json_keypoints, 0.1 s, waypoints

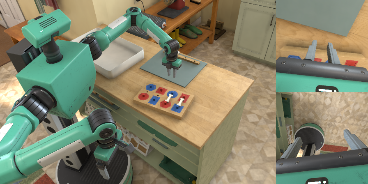R 523 -335 1133, 0 0 -100, 0 -100 0, 110. L 494 448 906, 0 0 -100, 98 -20 0, 28. Base. Camera 851 -691 1882, -35 65 -68, 92 39 -10
{"right": {"points": [523.4, -334.8, 1253.4, 523.3, -269.9, 1133.4, 523.2, -399.9, 1133.5]}, "left": {"points": [493.6, 447.2, 1025.8, 517.3, 442.8, 905.8, 470.4, 452.2, 905.7]}, "base": [0.0, 0.0, 0.000]}

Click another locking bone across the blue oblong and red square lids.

{"right": {"points": [523.2, -334.4, 1253.4, 523.2, -269.5, 1133.3, 523.2, -399.5, 1133.5]}, "left": {"points": [478.7, 530.0, 1024.7, 502.3, 526.2, 904.7, 455.1, 533.7, 904.7]}, "base": [0.2, 0.2, 0.000]}
